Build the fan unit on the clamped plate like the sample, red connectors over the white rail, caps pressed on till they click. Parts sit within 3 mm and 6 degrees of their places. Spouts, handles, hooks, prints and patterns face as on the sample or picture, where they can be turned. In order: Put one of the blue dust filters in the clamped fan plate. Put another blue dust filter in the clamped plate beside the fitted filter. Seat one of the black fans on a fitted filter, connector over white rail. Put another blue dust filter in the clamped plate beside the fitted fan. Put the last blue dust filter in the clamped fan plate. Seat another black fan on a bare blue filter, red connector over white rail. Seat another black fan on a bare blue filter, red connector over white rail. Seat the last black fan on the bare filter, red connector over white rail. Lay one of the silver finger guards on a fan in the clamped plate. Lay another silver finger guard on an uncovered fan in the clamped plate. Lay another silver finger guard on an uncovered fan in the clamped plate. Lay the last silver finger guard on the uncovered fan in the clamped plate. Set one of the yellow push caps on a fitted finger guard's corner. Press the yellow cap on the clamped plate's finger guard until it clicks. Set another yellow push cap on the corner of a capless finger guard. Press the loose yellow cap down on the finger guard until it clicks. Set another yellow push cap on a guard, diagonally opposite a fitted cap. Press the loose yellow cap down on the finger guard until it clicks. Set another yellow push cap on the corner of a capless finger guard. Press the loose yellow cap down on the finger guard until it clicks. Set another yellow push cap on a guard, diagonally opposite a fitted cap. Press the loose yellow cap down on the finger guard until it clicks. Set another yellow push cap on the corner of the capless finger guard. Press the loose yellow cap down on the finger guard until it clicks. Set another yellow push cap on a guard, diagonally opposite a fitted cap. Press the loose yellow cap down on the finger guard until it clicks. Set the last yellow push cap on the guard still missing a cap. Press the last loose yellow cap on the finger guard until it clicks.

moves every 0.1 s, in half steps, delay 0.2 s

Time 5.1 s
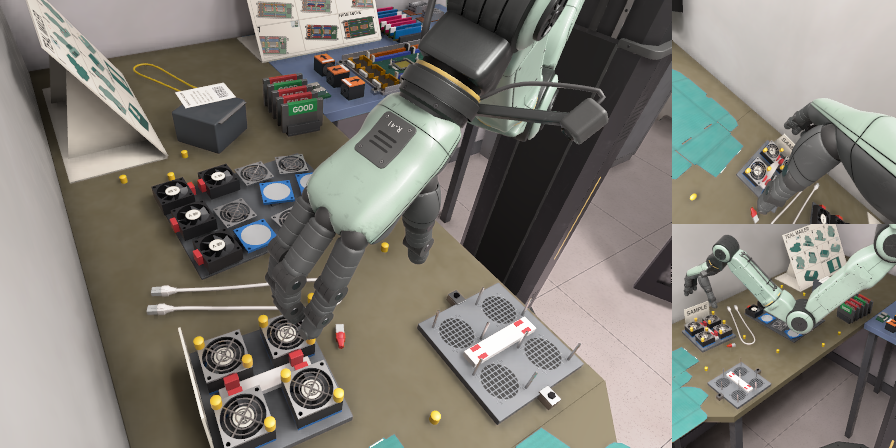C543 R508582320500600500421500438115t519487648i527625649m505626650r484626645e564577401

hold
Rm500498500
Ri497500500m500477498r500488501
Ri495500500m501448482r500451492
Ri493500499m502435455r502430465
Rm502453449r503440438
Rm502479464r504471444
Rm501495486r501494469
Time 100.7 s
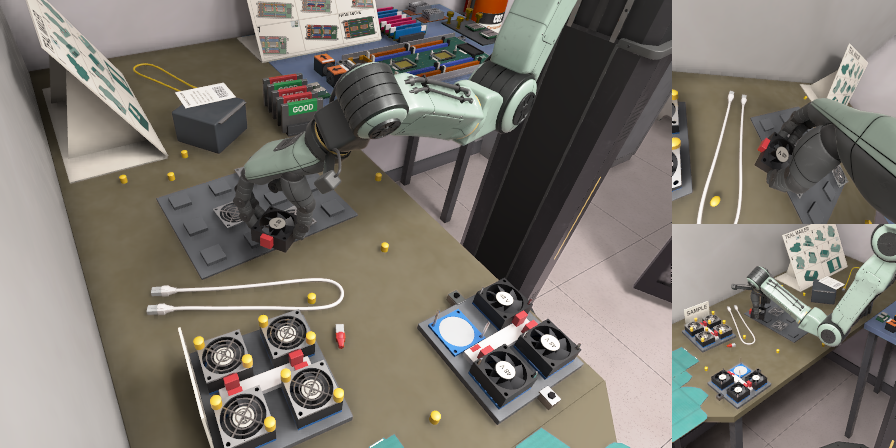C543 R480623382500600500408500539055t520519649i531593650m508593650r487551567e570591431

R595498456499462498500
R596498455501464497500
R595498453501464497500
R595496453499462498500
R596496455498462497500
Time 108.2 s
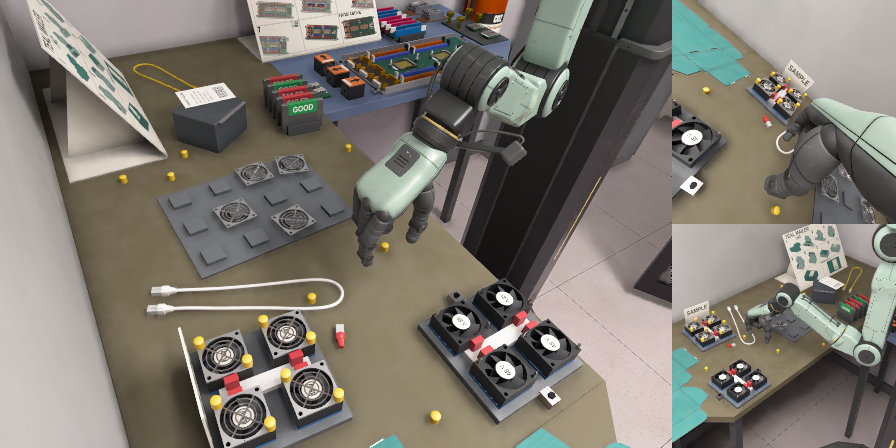C543 R521623374501600500419501442044t520512649i520596650m507553589r487548580e595597455

R421508570501496502500t501508500i501487499m501500498r500500497
R421510570501494502500t500501500i500498500m501500500r499500500
R421510567499494503500t500501500i500499500m500500501r500500501
R428518563501496502500t499500500i499505500
R438526555501496502500
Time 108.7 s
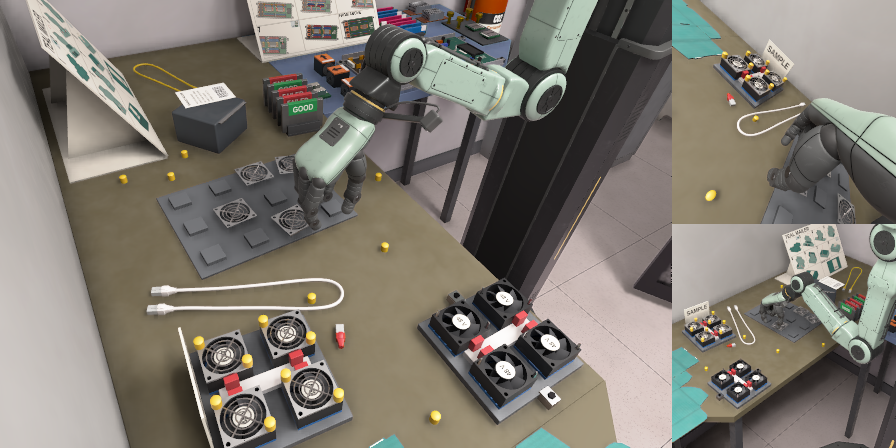C543 R499626393501600500422501437028t520522649i520585649m508552588r486548578e591597453

R460532535t500501500
R481534516
R496522505
hold
R500500500
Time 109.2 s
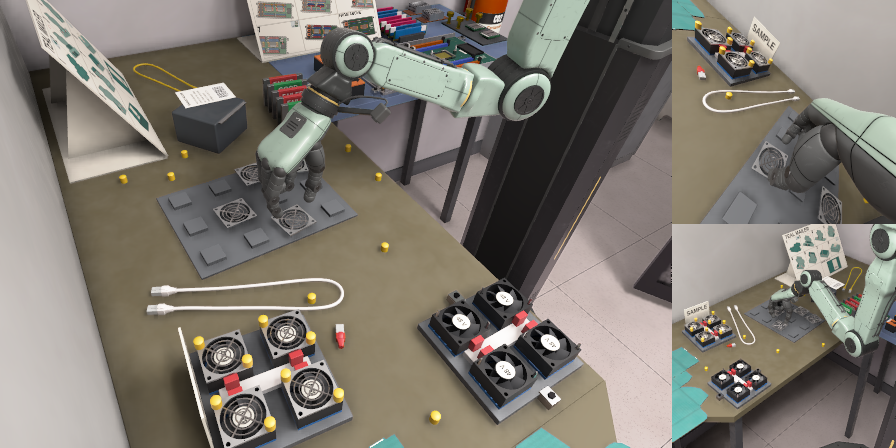C543 R484634405500600500424500435030t519522649i520590650m508552590r487548580e585596452

hold
R500502500
R502510499
R502520499
R502522499
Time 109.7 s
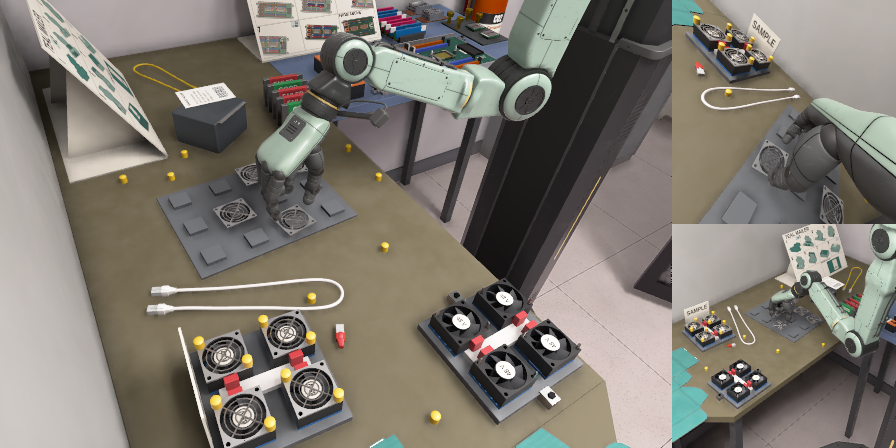C543 R484635406500600500424500435030t519522649i520590650m508552590r487548580e585596452

R500520500
R500512500
hold
hold
Rt500502500
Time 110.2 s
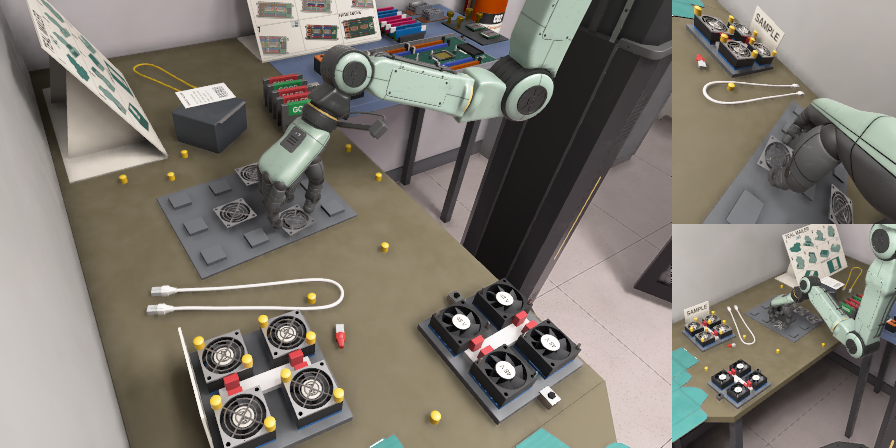C543 R485640405500600500424500435030t519522649i520590650m508552590r487548580e586597452

Rt500505500i500496500
Ri500493500
Rt500504500i500490500
Rt500504500i500496500
Ri500502500
Rt500501500i500499500
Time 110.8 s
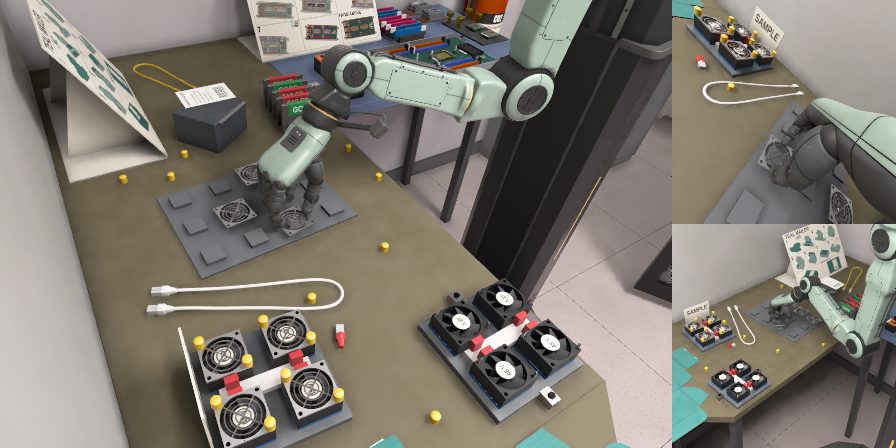C543 R485639405500600500424500435023t519526649i520585650m508552590r487548580e586597452

Rt500504499i500494499m500500498r500500498
Rt501507498i501490498m500500496r500500496
Rt501509498i502489498
Rm500500496r500500496
Rm500500496r500500497
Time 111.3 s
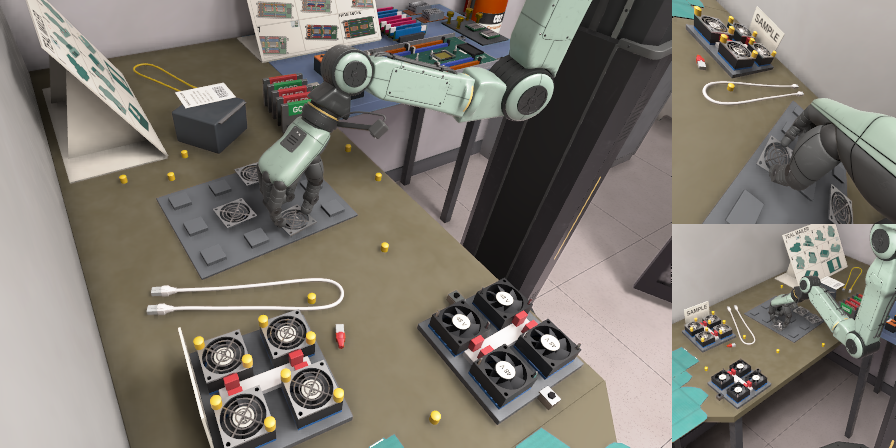C543 R485639405500600500424500435022t520527648i520584650m508553587r487549577e586597452

Ri501490498m500500496r500500497
Rm500500496r500500497
hold
Rm500500496r500501497
hold
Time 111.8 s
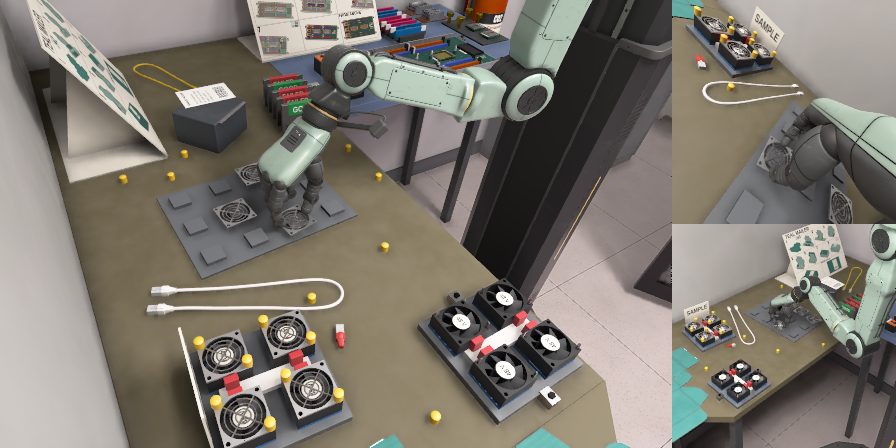C543 R485639405500600500424500435022t520527648i520584650m508553581r487549572e586597452

Rm500501497r500501497
R500498500
R500480500m500501498r500501498
R503460498
R525448483500502500500
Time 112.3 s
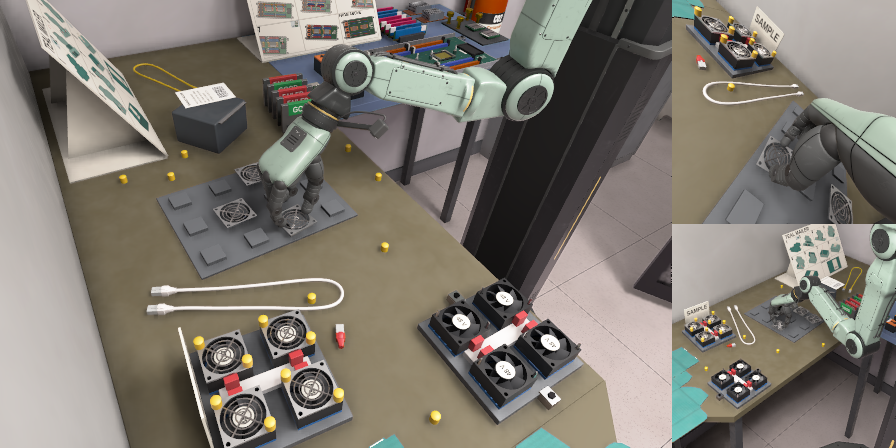C543 R485639405500600500424500435023t520527648i520584650m508554577r487550569e586597452

R550444466499504498500r500501499
R572458453499504498500
R583478444499504498500
R587490439499504498500
R587494439499504498500
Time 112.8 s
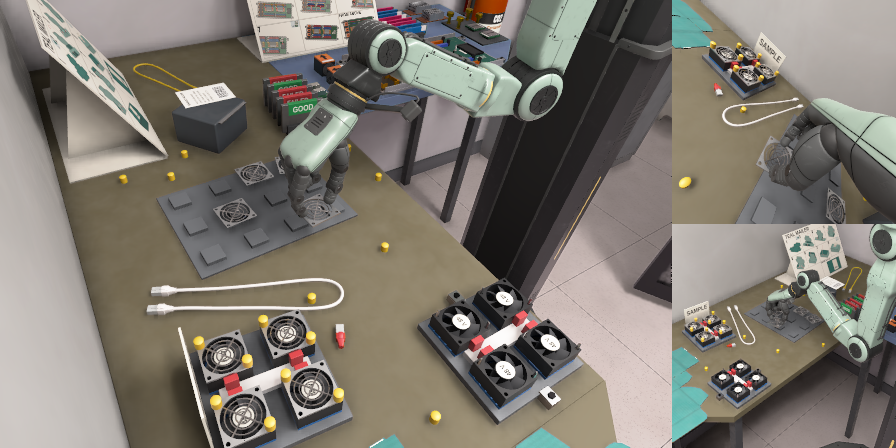C543 R497626397500600499422500437023t520527648i520584650m508554576r487551567e590597453

R588494441499504498500
R588492441499504498500
R586492442
R585494443499502498500
R585496443498504497500
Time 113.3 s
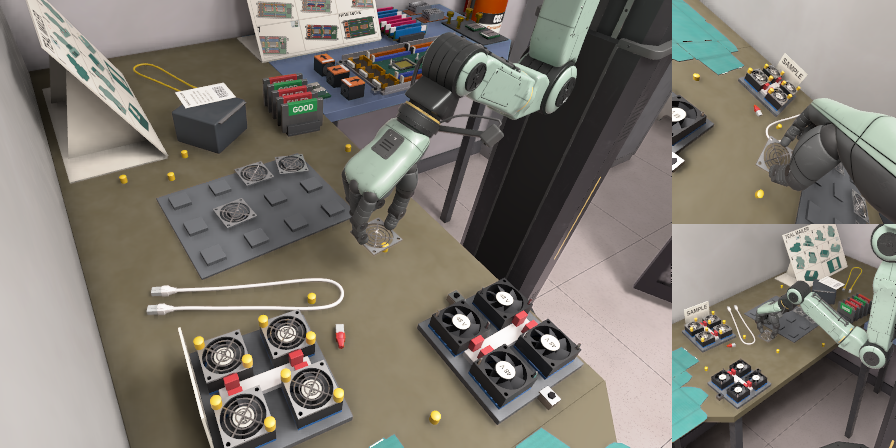C543 R521624380500600499420500441023t520527648i520584650m508554576r487551567e600597459

R583496444498504497500
R583496444499504498500
R584496441499504498500
R585496440
R586498442498502497500
